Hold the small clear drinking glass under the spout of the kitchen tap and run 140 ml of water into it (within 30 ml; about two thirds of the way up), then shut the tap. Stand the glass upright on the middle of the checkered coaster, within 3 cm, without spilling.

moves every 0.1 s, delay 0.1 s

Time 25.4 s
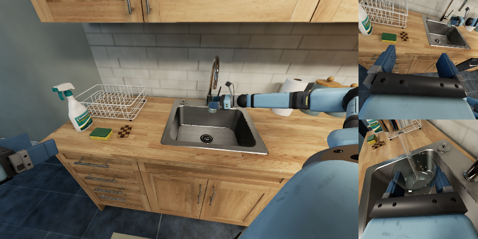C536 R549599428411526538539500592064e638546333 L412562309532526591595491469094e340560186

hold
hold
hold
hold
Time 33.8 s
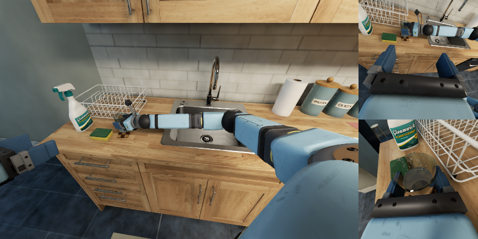C536 R419611397411526536538500593064e558585362 L412563309532526591595491469094e341561185

R499503500
R500501500
hold
hold
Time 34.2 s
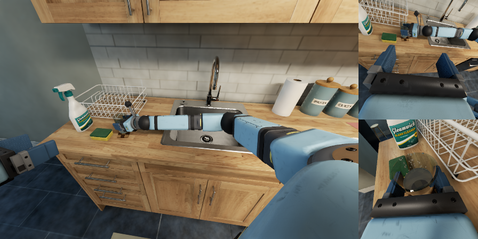C536 R418612397411526536538500593064e557587361 L412563309532526591595491469094e341561185

R500500500500500500529
hold
hold
hold
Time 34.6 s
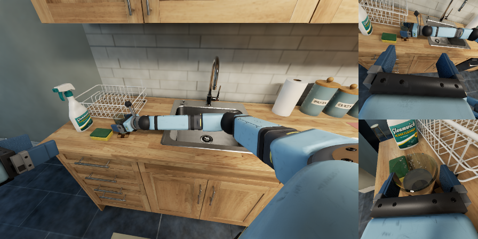C536 R418612397410526536538500593093e557587361 L412563309532526591595491469094e341561186

R504500499
R510499497
R519496493
R530493488499500500500
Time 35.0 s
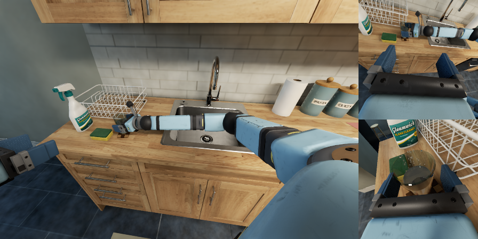C536 R421611396411526536538500593093e559587361 L412563309532526591595491469094e341561185

R538488485499500497500
R541482484498500494500
R538477485496500491500e535459509
R533475487495500488500
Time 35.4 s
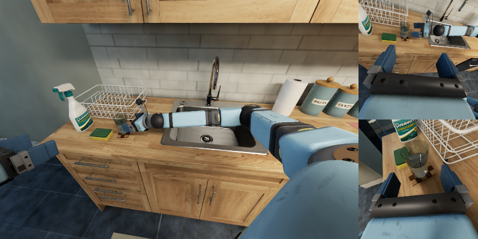C536 R438605389412532536538500592093e575580363 L412563309532526591595491469094e340561185

R526477490496500489500
R517484493497499492500
R509492496498499495500
R504497499
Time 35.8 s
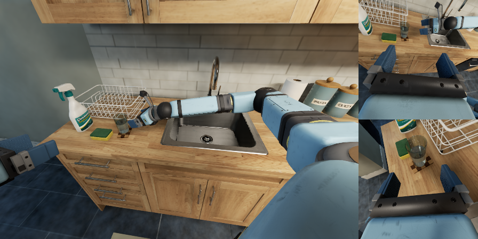C536 R448596385418546534538500593093e585562366 L412563310532526591595491469094e340561186

R500499500499500499500
hold
hold
hold
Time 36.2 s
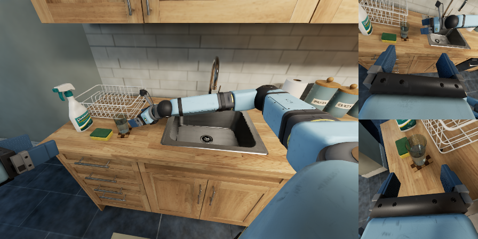C536 R448596385418547533538500593093e585560366 L412563309532526591595491469094e341561186

R500500500
hold
hold
hold
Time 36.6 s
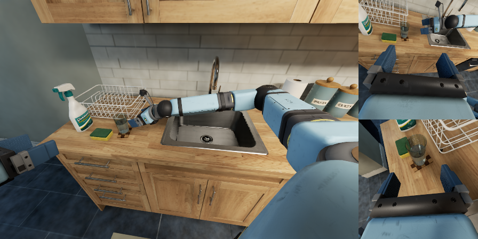C536 R448596385418547533538500593093e585560366 L412563309532526591595491469094e341561185

hold
hold
hold
hold
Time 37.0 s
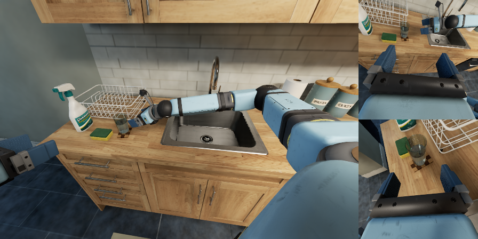C536 R448596385418547533538500593093e585560366 L412563309532526591595491469094e341561185

hold
hold
hold
hold
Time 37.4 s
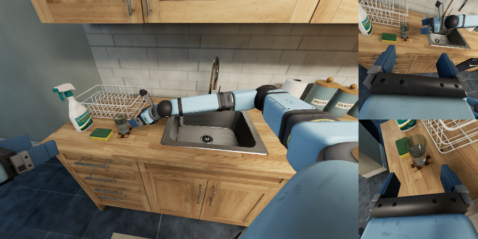C536 R448596385418547533538500593093e585560366 L412563309532526591595491469094e341561186

done
